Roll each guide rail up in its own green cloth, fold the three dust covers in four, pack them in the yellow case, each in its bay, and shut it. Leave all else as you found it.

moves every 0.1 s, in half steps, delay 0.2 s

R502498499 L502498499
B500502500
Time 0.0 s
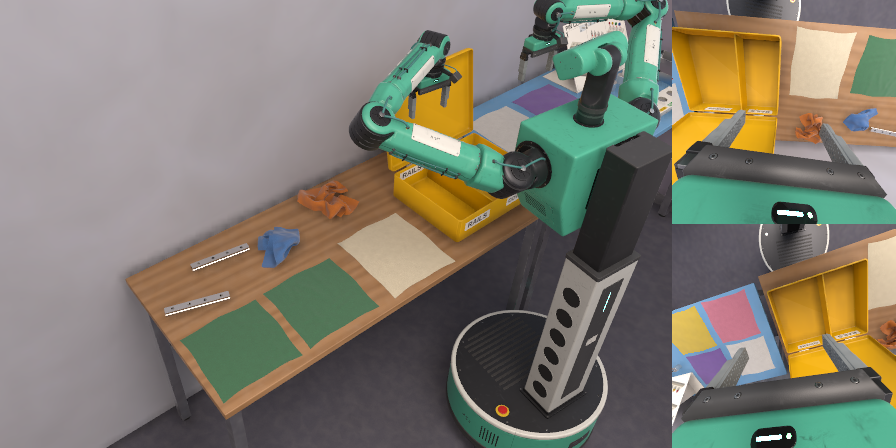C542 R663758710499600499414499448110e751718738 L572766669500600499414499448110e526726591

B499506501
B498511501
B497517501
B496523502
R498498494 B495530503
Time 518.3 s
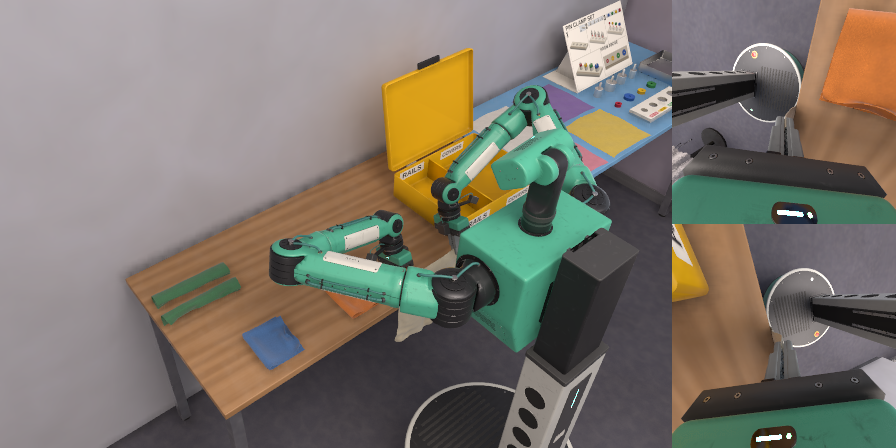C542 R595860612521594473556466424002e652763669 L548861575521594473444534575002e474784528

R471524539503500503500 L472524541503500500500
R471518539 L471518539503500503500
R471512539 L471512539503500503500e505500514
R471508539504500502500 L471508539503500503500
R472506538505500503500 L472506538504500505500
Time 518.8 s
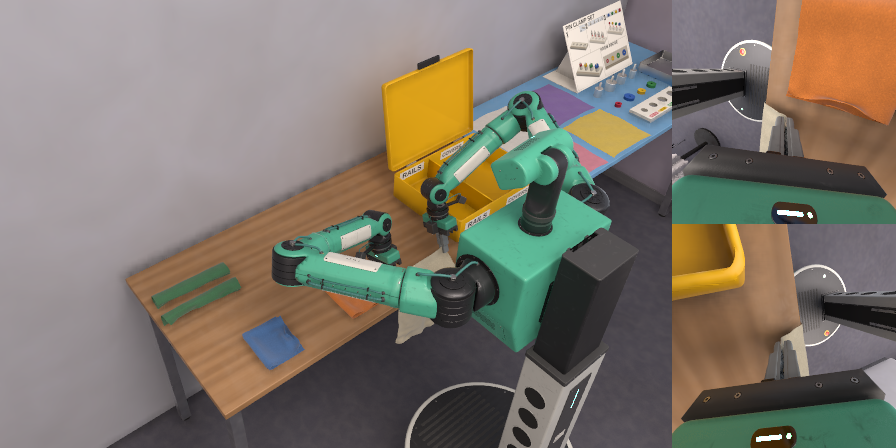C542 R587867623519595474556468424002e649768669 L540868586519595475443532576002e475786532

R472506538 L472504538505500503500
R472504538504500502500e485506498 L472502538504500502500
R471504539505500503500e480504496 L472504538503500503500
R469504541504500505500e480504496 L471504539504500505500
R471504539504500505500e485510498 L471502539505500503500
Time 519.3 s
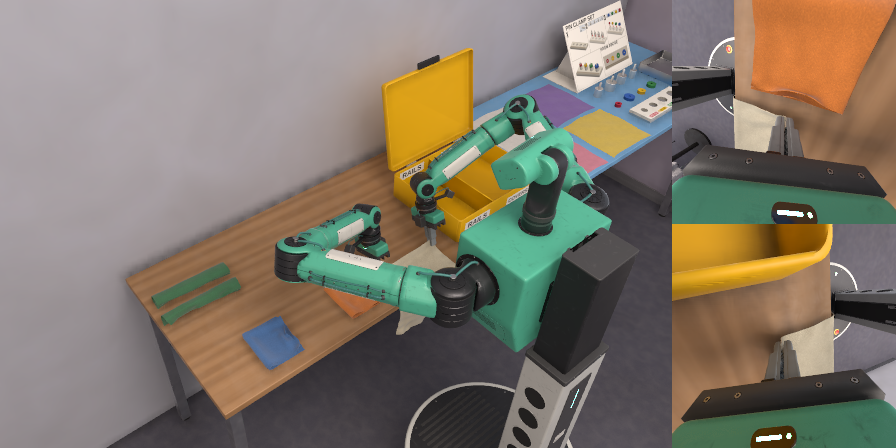C542 R579869634517596478557472423002e645770669 L531870598517596478443528577002e476787535

R471502539505500503500e485512498 L469502541505500503500
R471502539504500502500e480510496 L470502542
R469502541504500502500 L470502542504500505500
R469502541504500505500 L469502541505498503500
R469502543504500505500 L470500542505500503500e511498522
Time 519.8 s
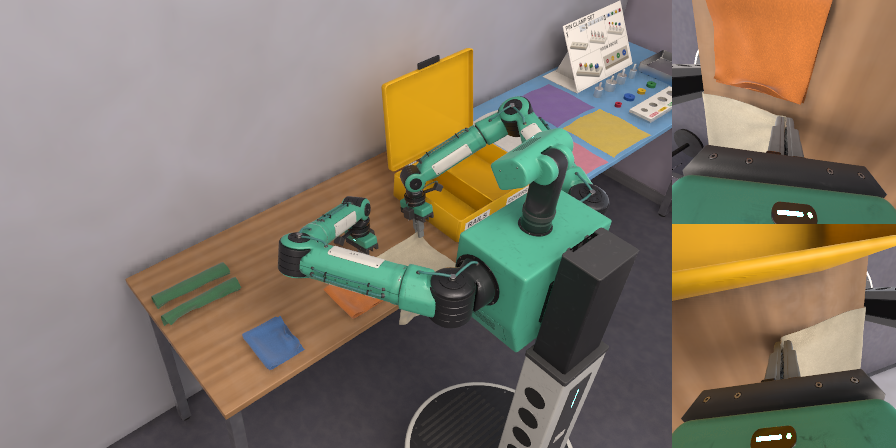C542 R570871646515597481558476422002e641772668 L523872609515597481442524578002e479788540

R469502543505500503500 L469500543504500505500
R468502542505500503500 L469500543504500505500
R466500543e471510491 L467500545505500503500
R467498545504500505500 L466500543
R467498545505500503500 L467500545504500502500
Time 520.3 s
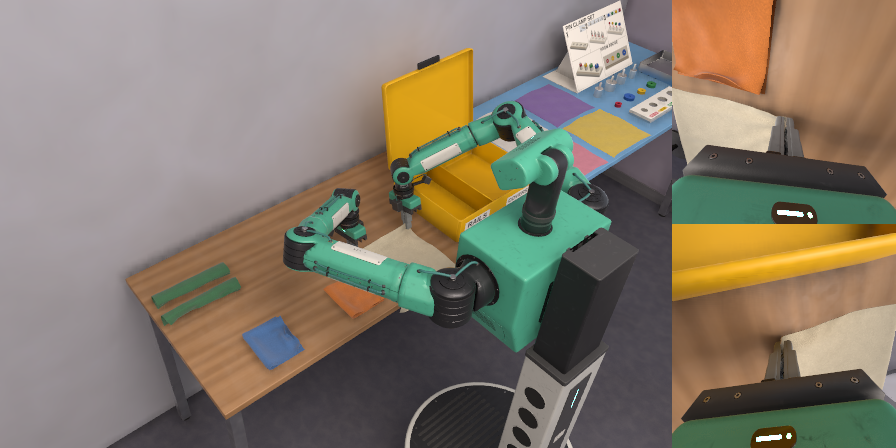C542 R561872658512598484559480421002e636775667 L514873622512598484442520579002e482788546

R467500545505500503500 L467500545504500505500
R465500545505500503500 L466498546504500505500
R469500543505500503500e467516487 L468498542505500503500e522504531
R481498524 L481498524
hold
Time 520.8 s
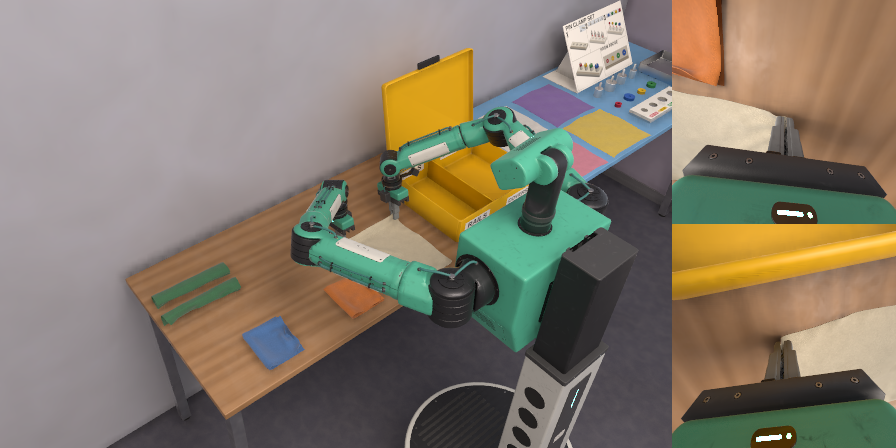C542 R551872671510599488559484421002e628779664 L504873635510599488441516579002e487790554

R502498499 L502498499
hold
hold
L502498499
hold
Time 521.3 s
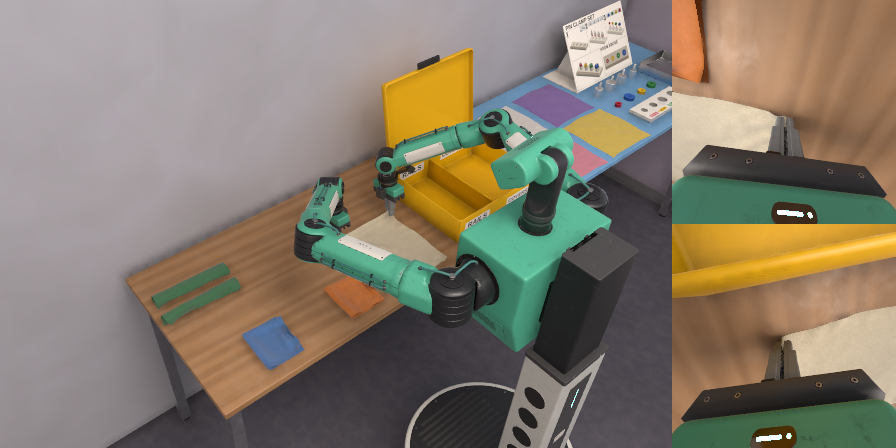C542 R549872674509599489559486421002e628779664 L502873637509599489441515579002e487790554

hold
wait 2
R508484493504500505500 L508484493504500505500
R514468485509500508500 L515470487509500508500
R518462484509500508500 L518462481511500509500
R517466483509500508500 L517464480509498508500
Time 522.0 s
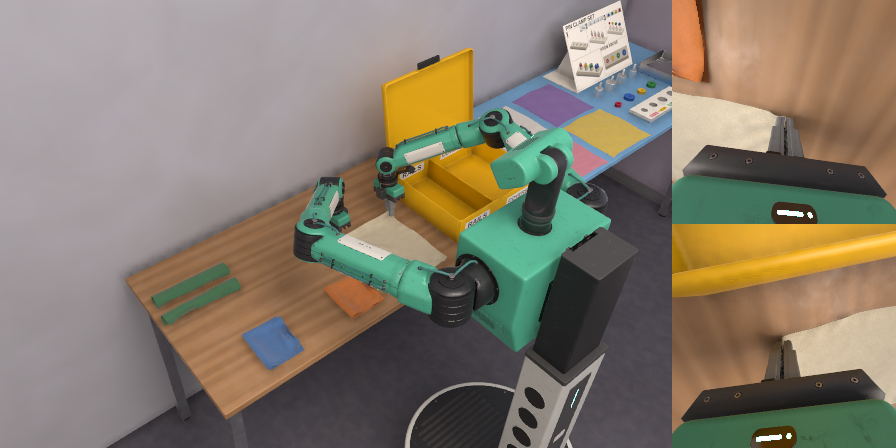C542 R550870673507599491559489420002e631775665 L503871636507599491441512580002e485787552

R517470483509500508500 L514470482509498508500
R515472481509500508500e521470503 L515474481509500508500
R517472480511500509500e520466501 L517474480509500508500
R517472477511500509500e521466500 L517472477512500508500
R519472476511500509500 L519472476514500509500e489476478
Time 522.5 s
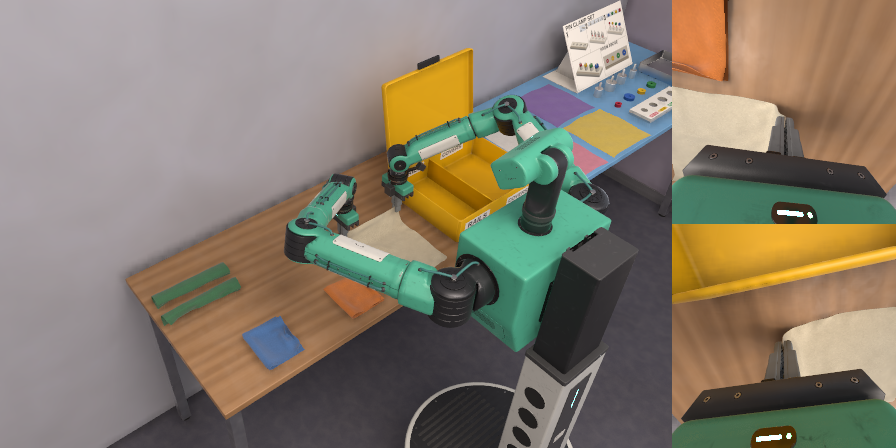C542 R554861668499600501560501420002e639765666 L507863631499600501440499580002e481781545

R519472476514500509500 L520474474514500509500e491476481
R519476476514500509500 L519476476512500511500
R520480474511500509500e528496505 L519480473511500509500
R520482474512498511500e528508507 L519484473512500508500
R522488473514500509500e524502506 L522490473512500508500
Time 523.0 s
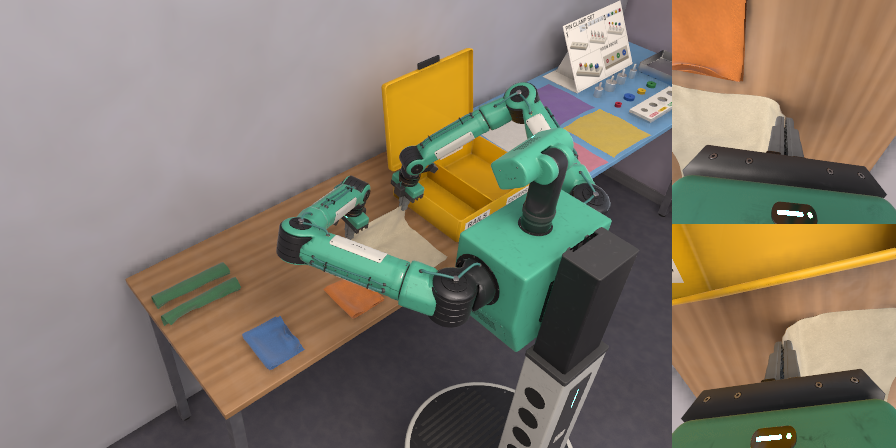C542 R559855661490599513559516421002e647757667 L512856625490599513441484579002e478774537

R520492472512500508500e511494501 L522492473511500509500
R520498472511500509500e511496501 L520496472511500509500
R522500470511500509500e507494499 L522500470511500509500
R523498469509500508500 L523500469511500509500
R523496469511500506500 L523498469511500509500
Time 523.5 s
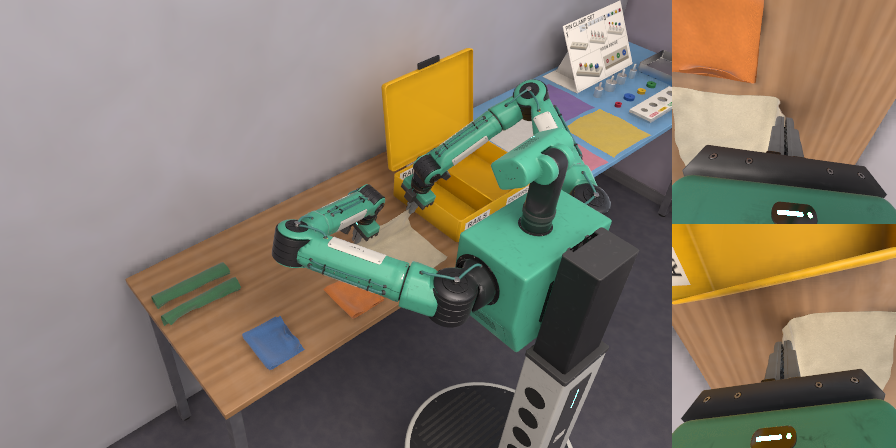C542 R565853654482595524557530424002e652755667 L518854618482595524443470576002e476772533

R523498469512500508500 L523500469509500508500
R523500469511500509500 L523500469511500506500
R523500469509500508500 L523500469512500508500
R523502469509500508500 L525502468509500508500
R525506468509500508500 L525506468509500508500e502506506
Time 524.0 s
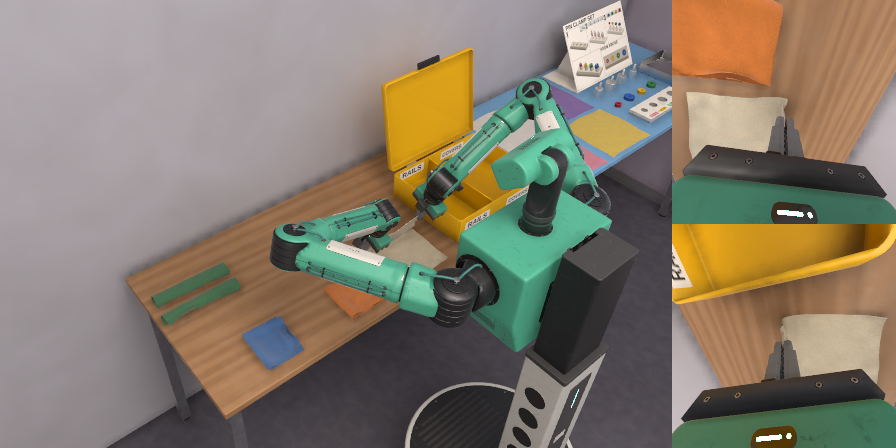C542 R571853645474590534554543428002e653755667 L525854608474590535446456572002e475774530

R525510468509500508500e487512501 L523512469509500508500
R523514469509500508500e487520503 L523516469508500506500
R523520469510500505500e488544508 L523520469508500506500
R523524469510500505500e495562512 L523522469509500508500
R522522470509500508500 L523522472509500508500
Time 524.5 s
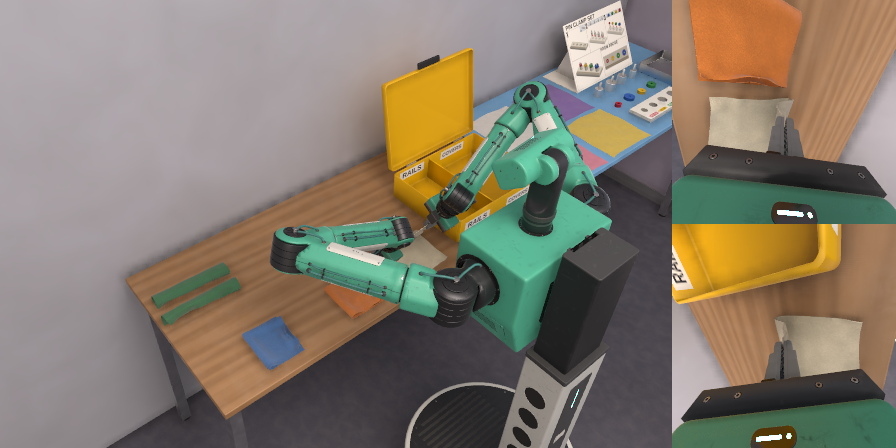C542 R577856637468585541551552432002e651762669 L530857601469585542448448568002e475778532

R520522472508500509500 L522524473508500506500
R519524473508500506500 L519526473508500506500
R519526476507500505500e491556502 L517528474505500506500
R517530477505500503500e501570504 L517532477504500505500
R517534480505500503500 L517534480505500503500
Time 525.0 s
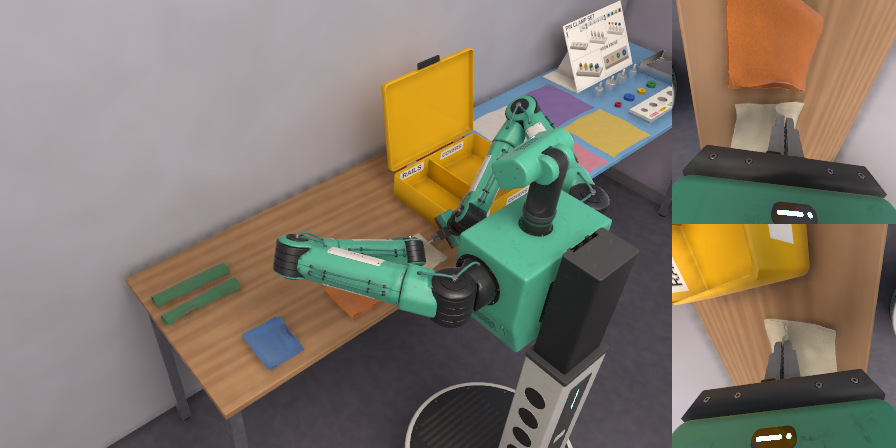C542 R583863630464580548548560436002e648776670 L536864593464580548452440564002e476787535

R516536478504500505500e499564498 L515534481505500503500
R514534480504500505500e511572498 L513534481504500505500
R509520489e513546499 L509520489
L505506496
hold
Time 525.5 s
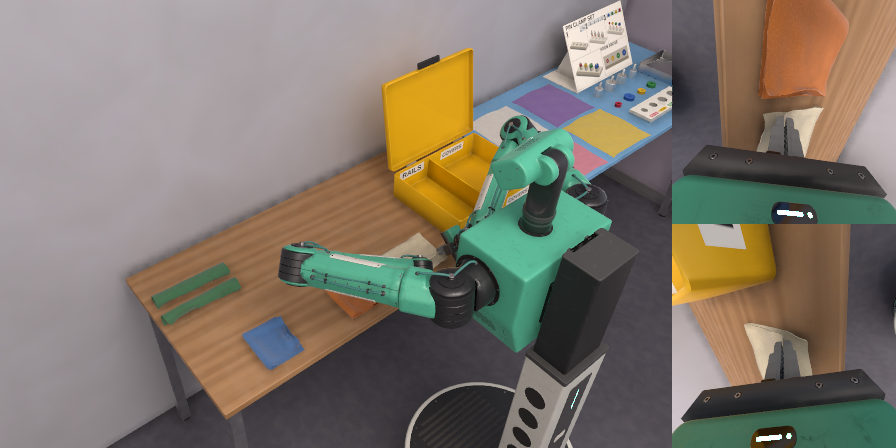C542 R587872625462577551546564438002e649793670 L540874588461576551454436561002e479797538

hold
hold
hold
L499498498
R499500498
hold
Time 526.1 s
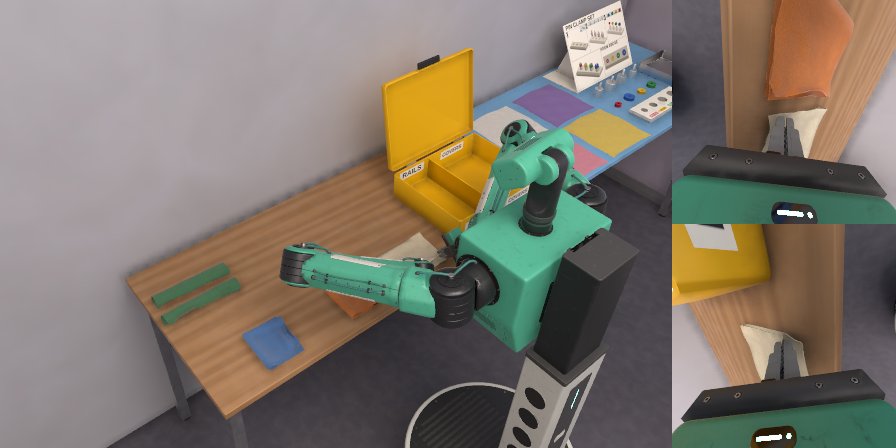C542 R587873625461577551546564439002e649793670 L540874588461576551454436561002e479797538

hold
R502498499
hold
R502498499499500498510 L500498500499500498510
R502500499496500495506 L500500500496500495506
R502500499493500495500 L502500499492500494500
R503498497492500494504 L503500497491502492500
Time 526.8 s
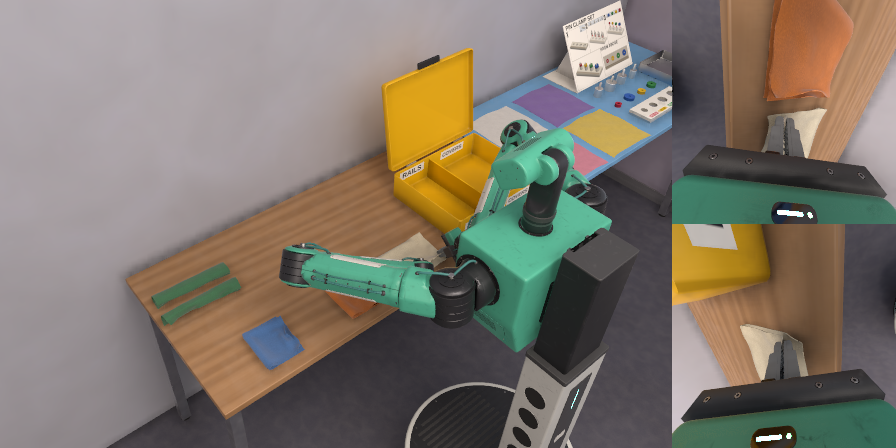C542 R586873625463578550547562438006e649792670 L539874588462578550453437562008e478796537

R505498496489500491511 L503498495489502491511
R506498495484500488500 L506498492484500488500
R508498491481500485507 L508498491481500485517
R511498488481500485500 L509498489480500486500e493476492
R511498485480500486505 L511496485481500487505e495474497
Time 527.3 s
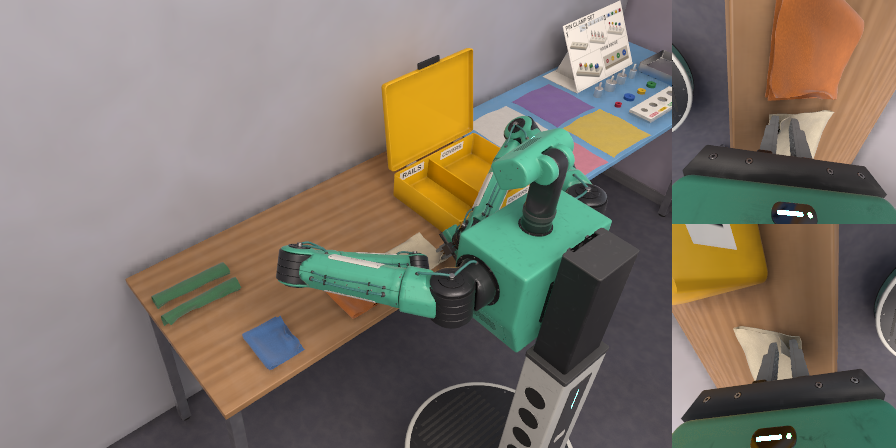C542 R587873624469586541552551431024e653788671 L540874587470586541448449569024e476792534

R512498484480500486500 L512496484482500486500
R512496484482500486505 L514496482482500486505
R512494484482500486500 L512494484482500486500
R512492484485500489500 L512492484484500488500
R511486485491500492500 L511486485488500492500
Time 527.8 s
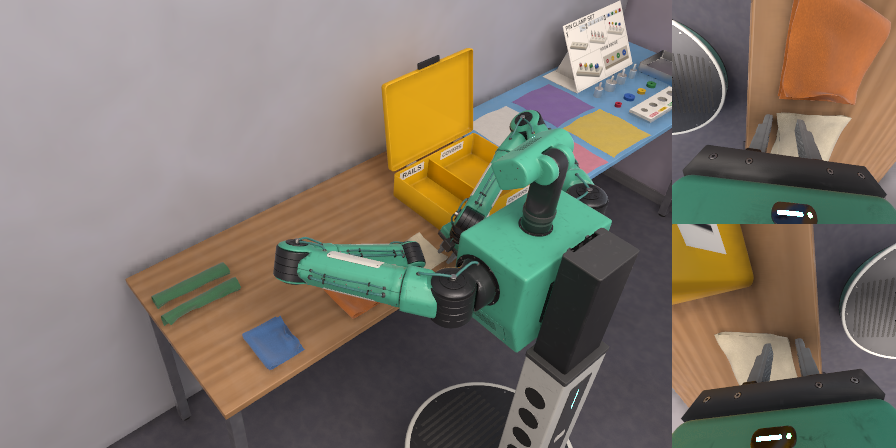C542 R591872619483596522558528423034e656784671 L544873583483596523443472577034e475787533

R512478487492500494500 L509478486492500494500
R511470488492500494500e506474500 L509470486493500495500e498488494
R508476491496500495503e500476500 L509476489495500497503e497482500
R503488495499500498500 L505488493
hold
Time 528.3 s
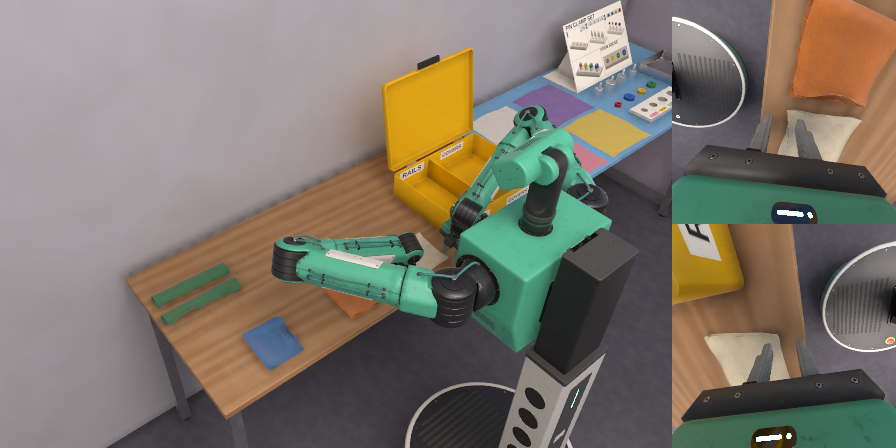C542 R593867617489598515559519421035e657779671 L546868580489598515441481579034e475783531

hold
hold
hold
hold
R491474502497508500497 L476474497499500498500
R480450507495514497500 L451450493497500497500
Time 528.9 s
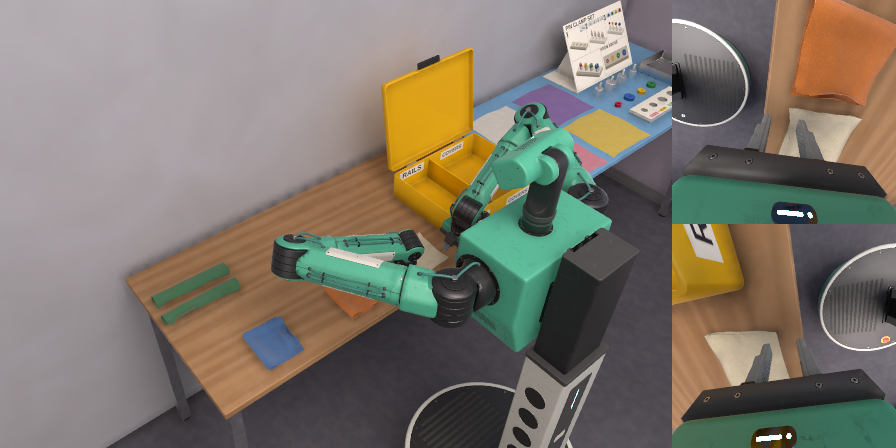C542 R593866616489598514559518421037e657779671 L546868580489598514441482579037e475782531

R474442507495516497500 L443444489496500495500
R473446505494518500500 L444448491495500497503
R473454505494518500500 L448450492495500497500
R474462504493516498500 L449454494495500497500
R473472503493516498500 L451462493496500498500
